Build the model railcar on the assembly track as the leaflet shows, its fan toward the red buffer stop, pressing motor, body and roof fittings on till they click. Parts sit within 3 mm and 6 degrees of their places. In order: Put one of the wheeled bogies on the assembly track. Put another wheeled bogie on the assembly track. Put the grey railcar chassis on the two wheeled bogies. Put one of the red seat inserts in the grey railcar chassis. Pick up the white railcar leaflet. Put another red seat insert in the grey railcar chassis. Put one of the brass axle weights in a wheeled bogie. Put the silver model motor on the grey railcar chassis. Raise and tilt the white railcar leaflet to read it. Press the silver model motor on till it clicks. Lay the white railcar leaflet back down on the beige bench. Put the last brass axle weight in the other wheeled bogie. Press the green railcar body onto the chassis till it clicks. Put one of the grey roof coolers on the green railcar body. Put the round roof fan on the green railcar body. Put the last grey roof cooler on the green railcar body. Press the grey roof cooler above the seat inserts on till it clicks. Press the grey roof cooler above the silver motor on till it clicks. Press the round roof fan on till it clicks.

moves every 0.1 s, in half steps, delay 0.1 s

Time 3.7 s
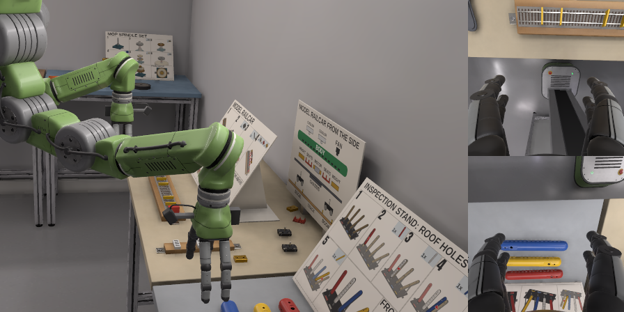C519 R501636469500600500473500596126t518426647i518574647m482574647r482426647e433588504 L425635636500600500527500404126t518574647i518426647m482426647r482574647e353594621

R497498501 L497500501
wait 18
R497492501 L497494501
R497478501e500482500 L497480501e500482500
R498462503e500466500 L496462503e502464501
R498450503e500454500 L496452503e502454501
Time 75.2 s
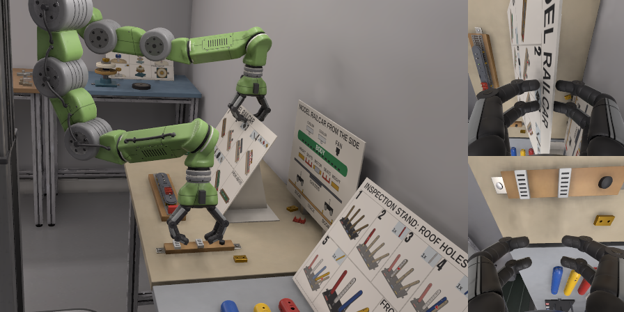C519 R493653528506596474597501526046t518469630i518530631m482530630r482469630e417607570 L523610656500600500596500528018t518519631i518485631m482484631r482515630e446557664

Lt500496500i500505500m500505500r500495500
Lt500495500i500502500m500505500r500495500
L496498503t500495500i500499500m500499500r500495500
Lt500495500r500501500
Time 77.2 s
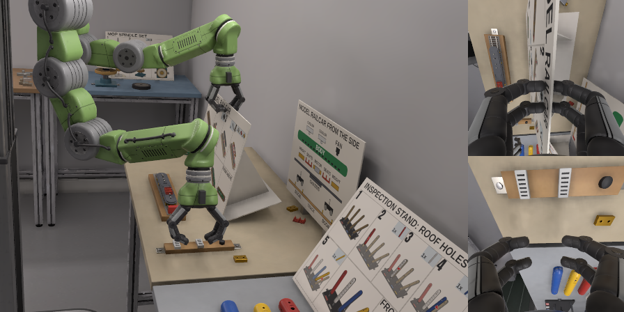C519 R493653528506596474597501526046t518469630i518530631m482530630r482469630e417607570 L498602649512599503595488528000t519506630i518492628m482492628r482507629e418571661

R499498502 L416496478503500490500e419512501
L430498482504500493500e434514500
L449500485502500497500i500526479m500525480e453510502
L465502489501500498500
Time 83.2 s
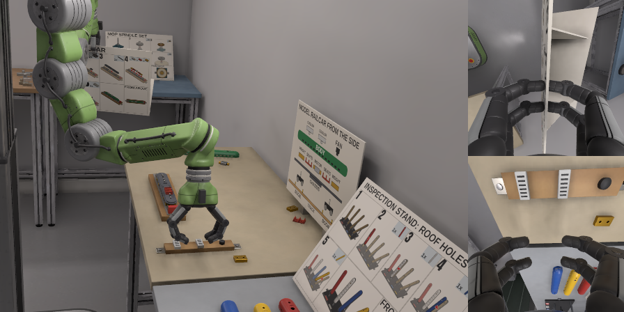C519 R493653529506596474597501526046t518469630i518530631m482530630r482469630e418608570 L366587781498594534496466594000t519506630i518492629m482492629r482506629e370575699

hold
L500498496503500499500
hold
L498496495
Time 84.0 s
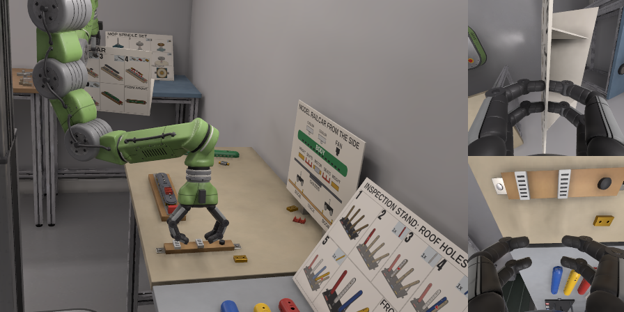C519 R493653530506596474596501527044t518470631i518530631m482530630r482470630e418608570 L366587780498594534496466594000t519506630i518492629m482492629r482506629e370575698

R507498550500480500500t500506500i500495500
R511498563500472500500i500495500m500496500r500505500
R515500579500464500500t500500499i500497499m500497499r500502499
R517500589501460498500t500499500i500499500m500498500r500501500
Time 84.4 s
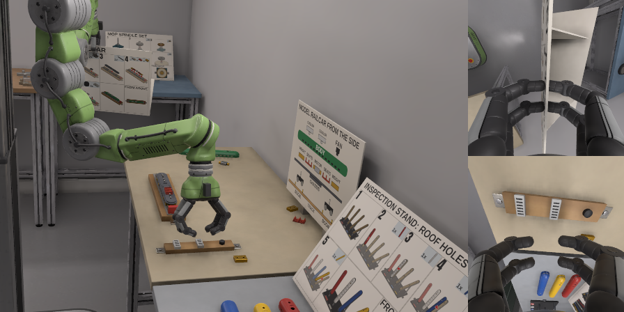C519 R496653543511596475589502545033t518476630i518524630m482525630r482475630e415609573 L366587780498594534496466594000t519506630i518492629m482492629r482506629e370575698

R516500594503458499500t500499500i500498500m500498500r500502500
R516500594502458501500t500503499i500493498m500493498r500507498
R518500595500458500500t500501500i500498500m500498500r500501500
R517500589501460498500i500502501m500502501
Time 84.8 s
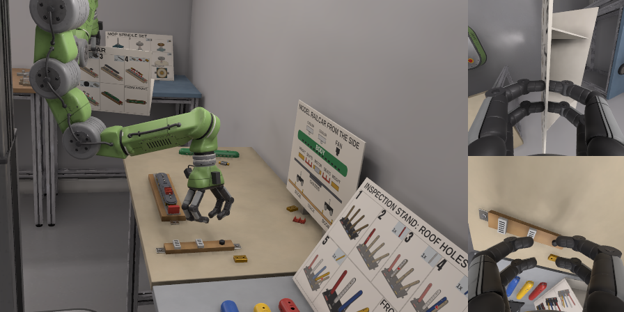C519 R500653563518596479572502570028t518476630i518520629m482520629r482479629e414609576 L366587780498594534496466594000t519506630i518492629m482492629r482506629e370575698

R514500578503466499500
R512498564502472501500r500498501
R509498546502478501500i500501500
R506498531503486499500 Lt500481482r500472467
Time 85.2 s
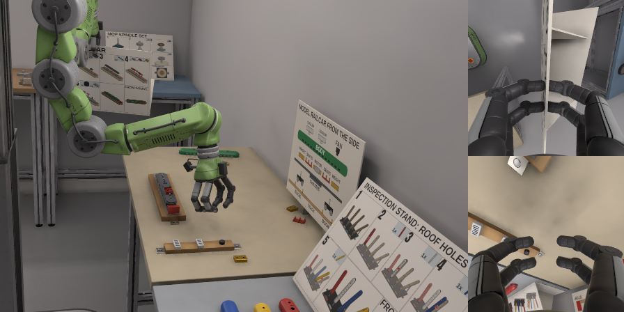C519 R503653578521596483555502583032t518476630i518524631m482524631r482476630e415609578 L366587780498594534496466594000t519506630i518492629m482492629r482506629e370575698

R501500514
hold
hold
hold
hold
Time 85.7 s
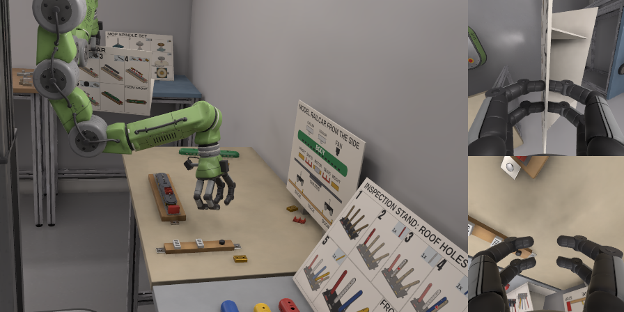C519 R504653580522596485553501585032t518476630i518524631m482524631r482476630e415609579 L366587780498594534496466594000t519506630i518491629m482491629r482506629e370575698

hold
R501500494
hold
hold
hold
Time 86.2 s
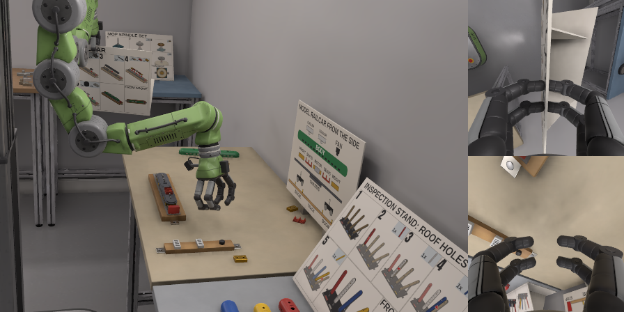C519 R504653579522596485553501585032t518476630i518524631m482524631r482476630e416609579 L366587780498594534496466594000t519506630i518491629m482491629r482506629e370575698

Re500492500 B502498500
B509493500
R500500496500498500500 Lm501524485r500472466 B520484499
B531475499
B540468499
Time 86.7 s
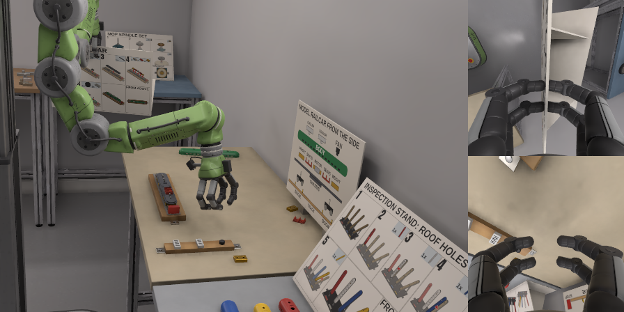C519 R509652577523596484552501585032t518476630i518524631m482524631r482476630e424608575 L370588778499594534495466594000t519506630i518491629m482491629r482506629e379575694

B547463499
R508506498 B549461499
B547462499
B541466499
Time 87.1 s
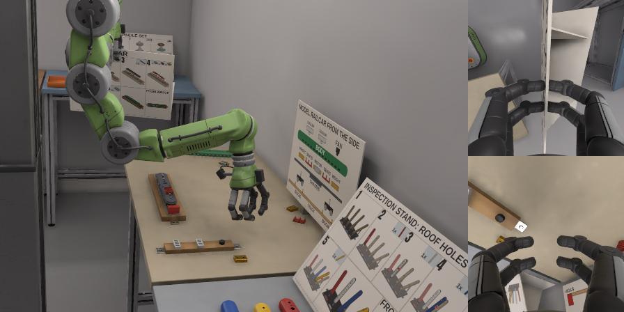C519 R534654566522596485553501585032t518476630i518524631m482524631r482476630e447608565 L397587767498594534496466594000t519506630i518491629m482491629r482506629e402575684

B534472499
B524481499
B512491499
hold
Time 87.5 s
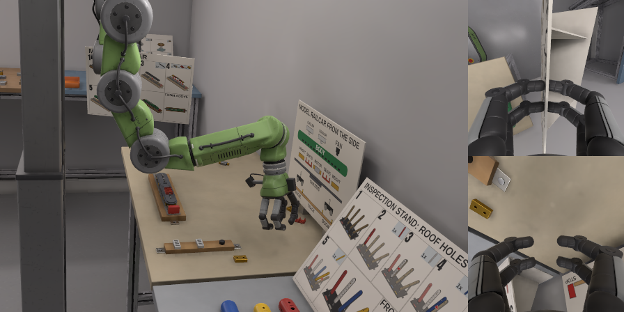C519 R549654559522597485553501585032t518476630i518524631m482524631r482476630e459608559 L412587760498594534496466594000t519506630i518491629m482491629r482506629e415575679

hold
hold
Li501525484m501524485r501472465
hold
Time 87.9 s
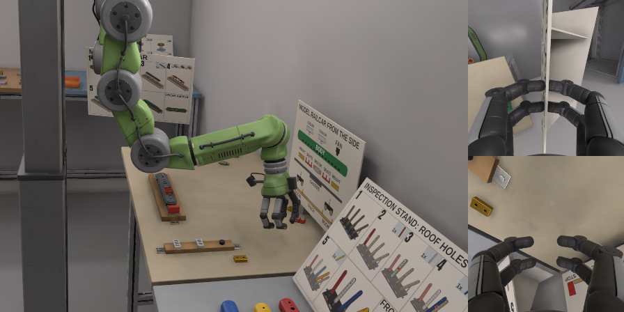C519 R547653560522596484553501585032t518476630i518524631m482524631r482476630e459608559 L410587762499594534496466594000t519506630i518491629m482491629r482506629e415575679

hold
hold
hold
L494498499
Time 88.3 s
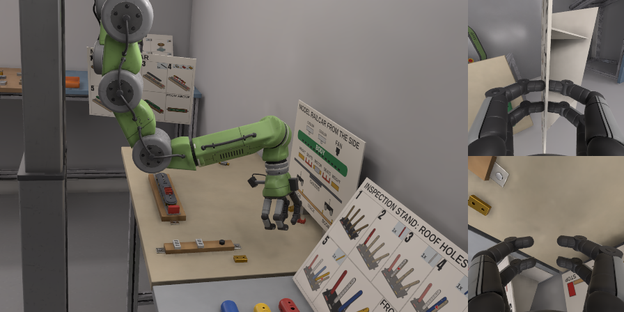C519 R549654559522596485553502585032t518476630i518524631m482524631r482476630e459608559 L412587761498594534496466594000t519506630i518491629m482491629r482506629e415575679

hold
R498498504500498500500t500499500i500501500m500501500r500499500
R497500514502494501500
R494502531502490501500i500501500m500501500
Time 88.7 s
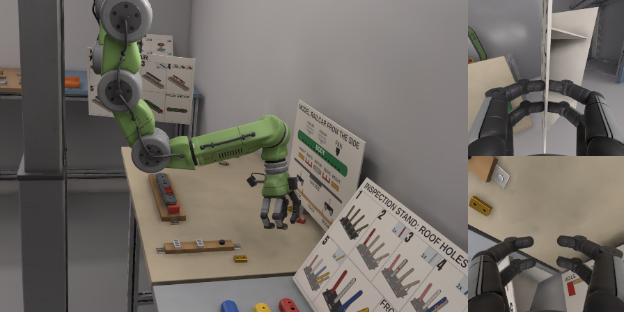C519 R548653560522596485552502585033t518475630i518524631m482524631r482476630e459608559 L411587761499594534496466594000t519506630i518491629m482491629r482506629e415575679

R491502550503482504500
R491502566503476504500
R494502581504470505500
R500504591503466506500
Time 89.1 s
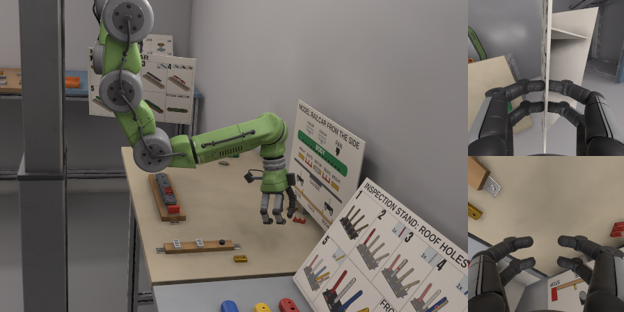C519 R547654572522597489540501592034t518475630i518525631m482525631r482475630e460607562 L412587761499594534496466594000t519506630i518491629m482491629r482506629e415575679

R514508592503464506500
R529514589505464507500
R546518578505466507500
R555520566503468506500 Li501525484m501524485r501472464
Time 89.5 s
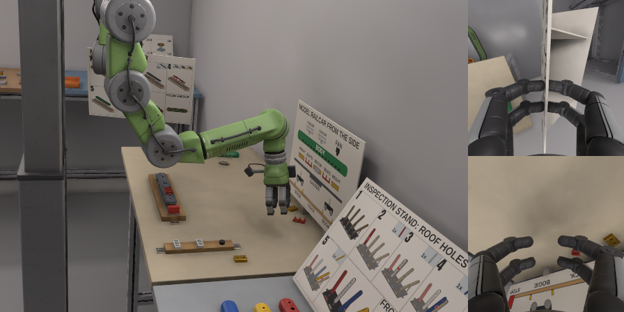C519 R551656592518598496515501599034t518475630i518525631m482525631r482475631e470605568 L411587761499594534496466594000t519506630i518491629m482491629r482506629e415575679

R551522553503470506500
R541522538503476504500
R526520523502486501500
R513518509503494499500
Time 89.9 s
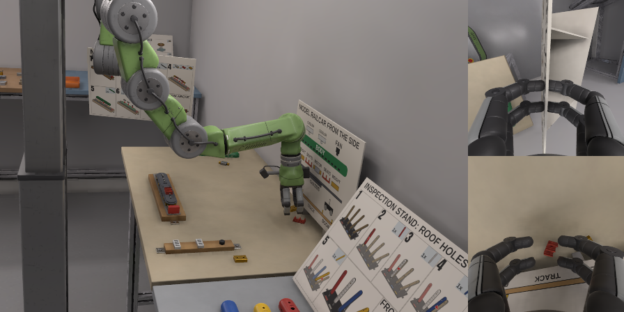C519 R561661603514599500496501600034t518475630i518525631m482525631r482475631e481600573 L412587761499594534496466594000t519506630i518491629m482491629r482506629e415575679

R504510500503498499500 Li501525484m501524485
Li501525484m501524485
Lt499481481i501525484m501524485
Li501525484m501524485r501472463
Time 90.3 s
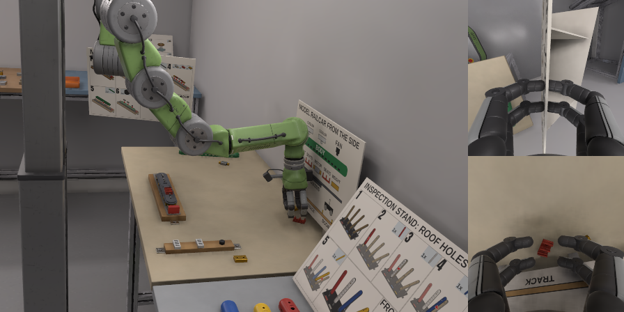C519 R562663604514599501494500600034t518475630i518525631m482525631r482475631e482599573 L411587761499594534496466594000t519505630i518491629m482491629r482506629e415575679

Li501525484m501524485
Lt501481482i501525484m501524485r501472464
Li501525485m501524485r501473464
hold
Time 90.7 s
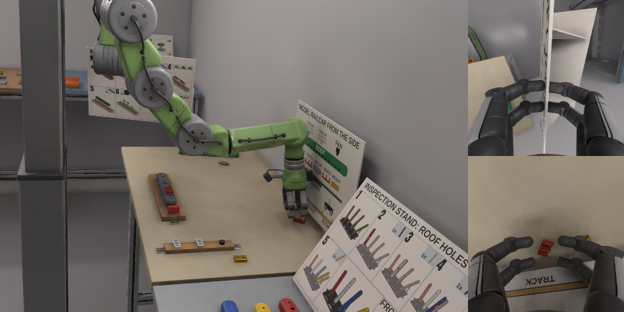C519 R562663604514599501494500600034t518475630i518525631m482525631r482475631e482599573 L412587761499594534496466594000t516506630i518491629m482491629r482506629e415575679

R497502496
R499510497
R500518496
R500522496
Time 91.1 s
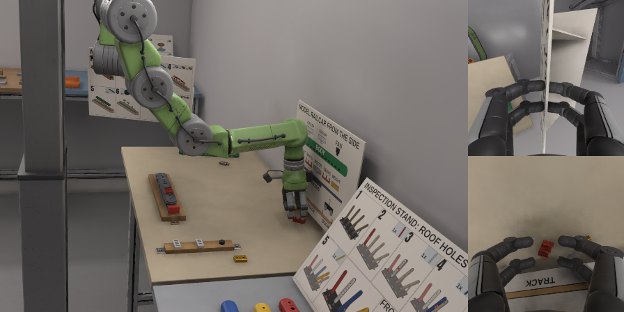C519 R562665604514599501494500600034t518475630i518525631m482525631r482475631e482599573 L411587761499594534496466594000t516506630i518491629m482491629r482506629e415575679

R500522496
R499520497
R498512499
hold
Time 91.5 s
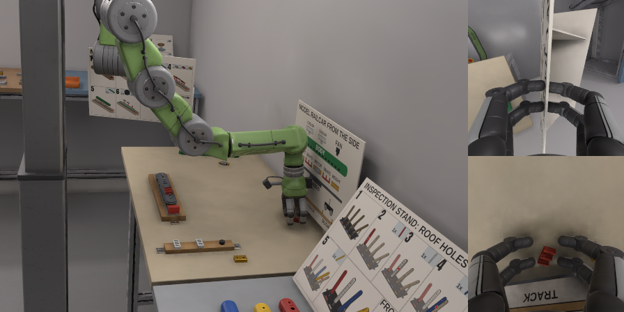C519 R562669603514599501494500600034t518475630i518525630m482525631r482475631e482600573 L412587761499594534496466594000t516506630i518491629m482491629r482506629e415575679

R497502496
hold
Ri500501501
Rt500504501i500497501m500496500r500504500
Rt500510501i500491501m500490500r500509500
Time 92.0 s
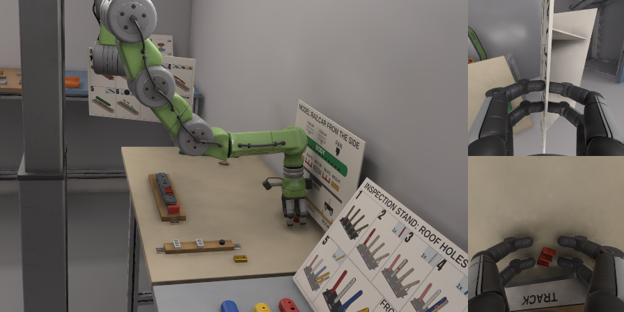C519 R562670604514599501494500600032t518476630i518524630m482524631r482476630e482600573 L411587761499594534496466594000t516506630i518491629m482491629r482506629e415575679

Rt500512500i500488500m500488500r500512500
Rt500509500i500490500m500493500r500510500
Rt500505500i500495500m500495500r500505500
Rt500499500i500497500m500499499r500500499
